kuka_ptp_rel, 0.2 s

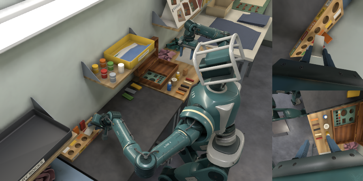R joints 135 69 -94 117 -57 115 -35, 311 -304 1082, 0 0 -100, 100 -1 0, 58. L joints 97 77 -96 111 63 -54 -20, 544 379 921, 70 0 -71, 63 45 63, 35. Torso joints 286. Base. Camera -134 1045 1958, 40 -65 -65, -85 -52 0

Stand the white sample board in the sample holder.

L: PTP_REL {A1 -0.97, A2 2.25, A3 1.06, A4 -3.64, A5 3.70, A6 2.33, A7 1.35}
L: GRIP(23.8)
